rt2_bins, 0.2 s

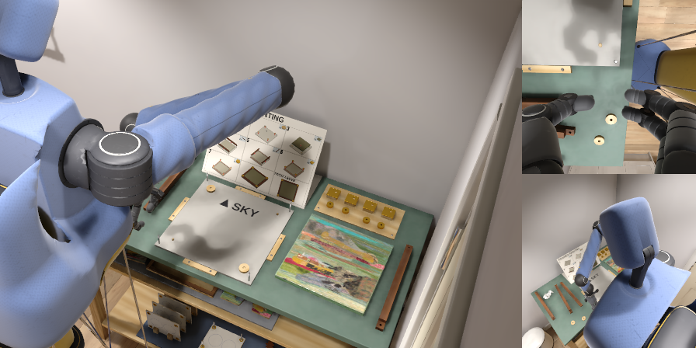R 394 -25 97, 0 0 -100, -100 5 0, 43, tips 0 -33 159, 15 32 160, -15 32 160. Base. Camera -646 -852 1571, 66 27 -70, 42 -91 5

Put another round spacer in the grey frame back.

0 127 144 127 128 128 139 183 128 128 128 128 128 128 128 128 128 128 128 128
